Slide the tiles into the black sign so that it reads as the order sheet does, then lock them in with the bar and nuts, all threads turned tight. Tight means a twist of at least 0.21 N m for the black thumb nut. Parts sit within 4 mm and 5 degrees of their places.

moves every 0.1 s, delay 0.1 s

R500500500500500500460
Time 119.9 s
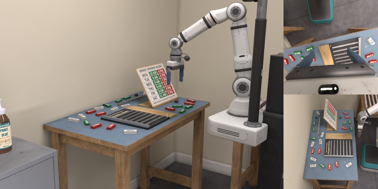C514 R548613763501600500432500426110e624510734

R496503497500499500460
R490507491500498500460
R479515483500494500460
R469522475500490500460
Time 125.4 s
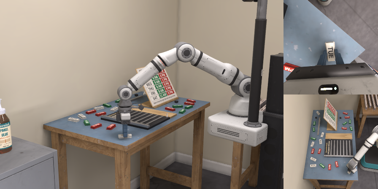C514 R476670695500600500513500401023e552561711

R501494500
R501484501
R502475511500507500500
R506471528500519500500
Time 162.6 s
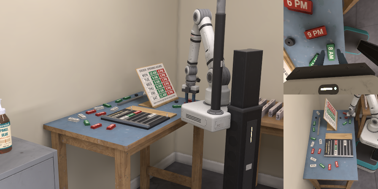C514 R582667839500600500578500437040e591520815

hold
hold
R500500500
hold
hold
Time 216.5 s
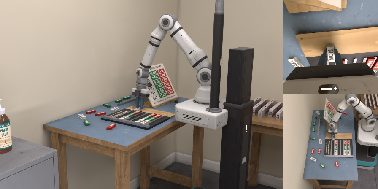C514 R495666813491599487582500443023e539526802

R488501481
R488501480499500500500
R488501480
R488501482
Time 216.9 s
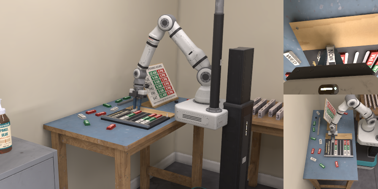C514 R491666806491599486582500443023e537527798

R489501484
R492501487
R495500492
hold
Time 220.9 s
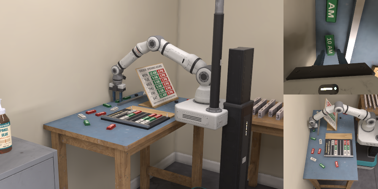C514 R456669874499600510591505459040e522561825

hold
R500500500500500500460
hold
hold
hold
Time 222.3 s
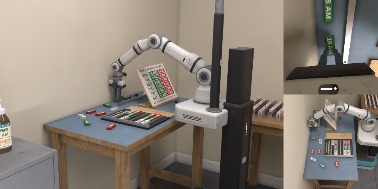C514 R456661871499600510583506445023e524554822

R506490472497537503500
R507494467497541502500
R508497466497541502500
R508499468497539502500
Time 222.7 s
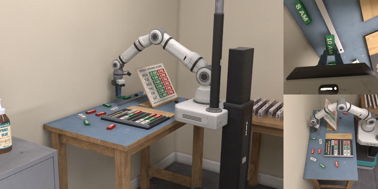C514 R458658862499600507551506414023e525548818

R509500472497535502500
R511500476497532501500
R514499477497533501500
R518499476497536501500
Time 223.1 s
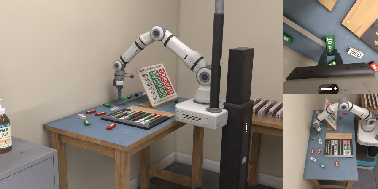C514 R463658849499600503497503400023e528541812

R523498475497541500500
R529498476497545500500
R531497477496547500500
R532497479496546499500
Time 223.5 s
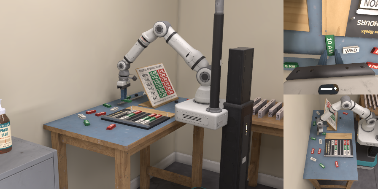C514 R472657839499600500442500418023e533534807

R529498481497542499500
R527500482497539498500
R527500481497539498500
R527500481497540498500
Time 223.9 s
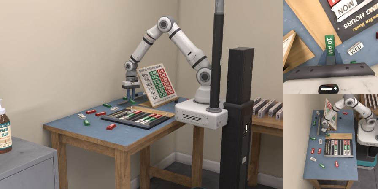C514 R482657832500600497409498458023e537529805

R529502479497543498500
R529505478496545497500
R525510481496543497500
R519515486497537497500
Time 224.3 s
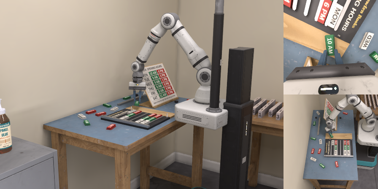C514 R495658822499600492403501523023e543524802

R511516492498527497500
R505513496499518498500
R501507499499509499500
hold
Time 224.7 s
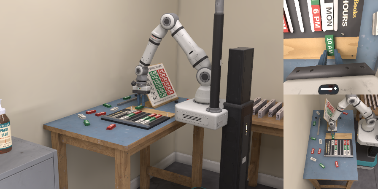C514 R499664819500599490417505555023e541526804

hold
R500500500
hold
R500501499
R500503499501501499500
R500505499
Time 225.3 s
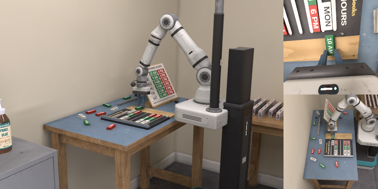C514 R499664819500599490417505556023e541526804

R499505498
R498504496
R497503494
R495502492
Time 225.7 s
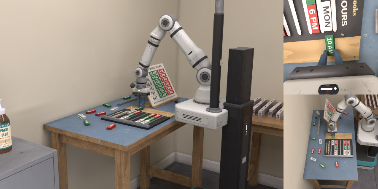C514 R498666818500600490418506557023e539527803

R494502490
R492502487
R490502484
R488501482
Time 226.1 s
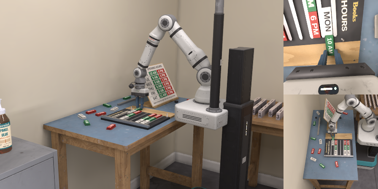C514 R496666814500600490418506557023e537527800

R488501481499500500500
R488501480
R488500481
R489500483
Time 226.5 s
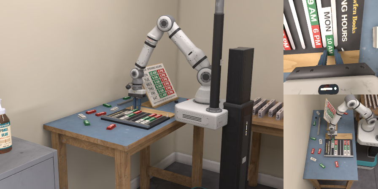C514 R491666807500599490418506557023e534528796

R491500485
R494500490
R497500494
hold
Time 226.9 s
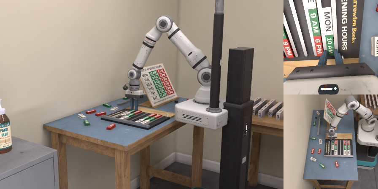C514 R487666802500599490418506557023e533528794

hold
hold
R500501500499500500510
R500501500499500500506
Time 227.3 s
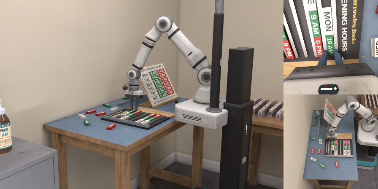C514 R487666802500599490418506557023e533528794

R500501500500500500500
R500500500
R500494500
R498484500
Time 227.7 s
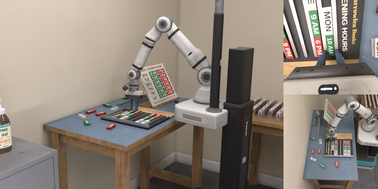C514 R487666801500599489418506556029e533529794

R484479501
R463482502501502500500
R444490504502503500500
R433496504503504500500
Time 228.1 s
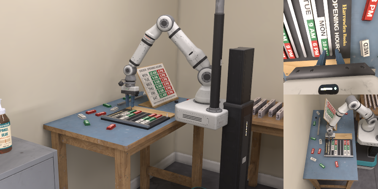C514 R478659802500600490419506558029e534527793

R430499504503504500500
R429500504503504500500
R429501505503503500500
R430501505503503500500
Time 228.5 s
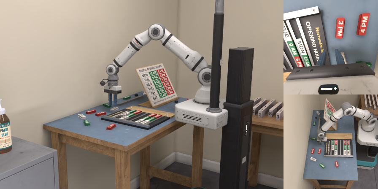C514 R449659805500600495422504562029e521540792

R434501504503503501500
R440502504503503501500
R453503503503503501500
R467504502
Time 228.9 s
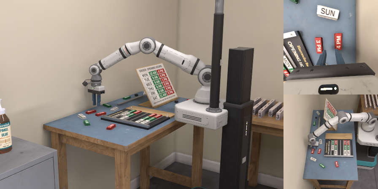C514 R424659807501600499425501566029e508560792

R481503501501501501500
hold
hold
hold
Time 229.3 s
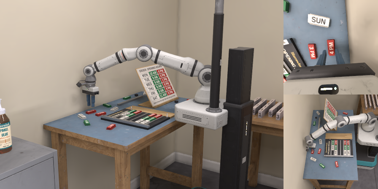C514 R417660807500600500426500567029e504572792

hold
hold
R500504501500500500511
R500508501
R500513502
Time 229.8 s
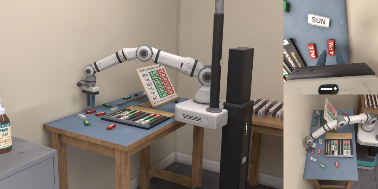C514 R417661808500600500426500567029e503572792

R499514501
R500514501
R500513500
R500510500
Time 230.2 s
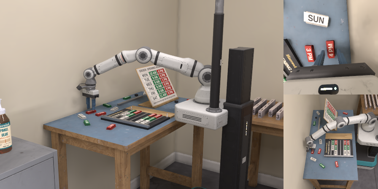C514 R417667808500600500426500567040e502576792

R500507500
hold
hold
R501500500
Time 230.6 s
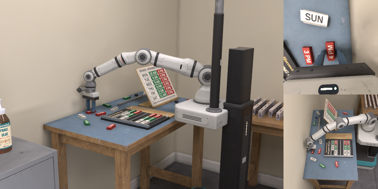C514 R417669808500600500426500567040e502577792

hold
hold
R500499500500500500460
hold
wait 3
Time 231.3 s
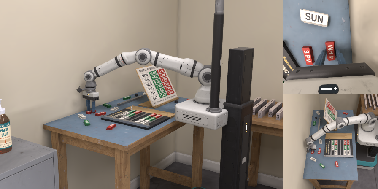C514 R417669808500600500426500567027e502577792

hold
hold
hold
R500495499
R500486500
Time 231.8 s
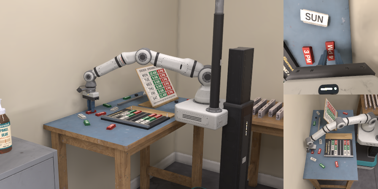C514 R417669808500600500426500567023e502577792

R505477500500492500500
R513472502500478500500
R523475502500465500500
R533482503500457500500
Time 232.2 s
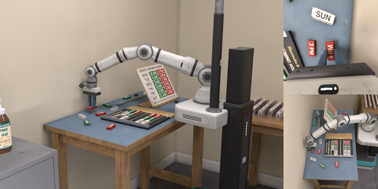C514 R420660808500600500414500551023e504570792

R540490504500453500500
R544495505500452500500
R544497505500452499500
R544498504501452499500
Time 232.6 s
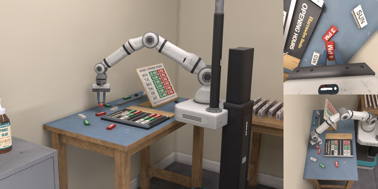C514 R436657810499600500401499489023e513552793

R544497504501452499500
R544497504500452500500
R544497504500452500500
R544497504500452499500
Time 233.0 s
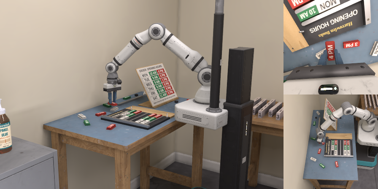C514 R454656811499600500429499430023e522539793

R544497504501452499500
R544498505501452500500
R544500504500452500500
R544500504500452499500
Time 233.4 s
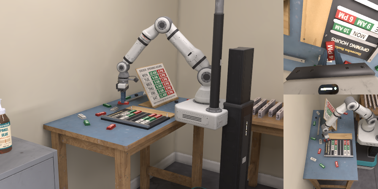C514 R472655812499600500488500401023e532530794

R543502505501452499500
R542506505501452500500
R538511504500456500500
R529516503500461499500
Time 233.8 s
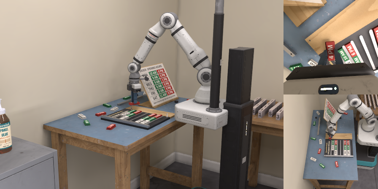C514 R491658814500600500558500419023e541523795

R519518503500469499500
R509516501500478500500
R504510500500487500500
R501505500501494500500
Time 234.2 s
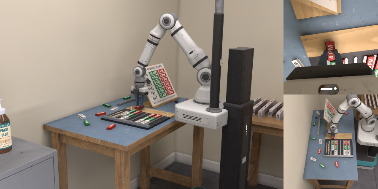C514 R496664815500600499581500441023e540524797

hold
hold
R500499500
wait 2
R500503500
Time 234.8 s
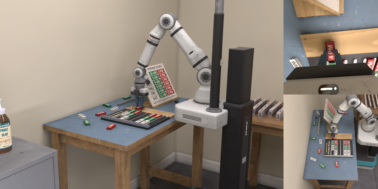C514 R496664815500600500583500444023e539525798

R499506499501500499500
R499507498
R498505497
R497503495
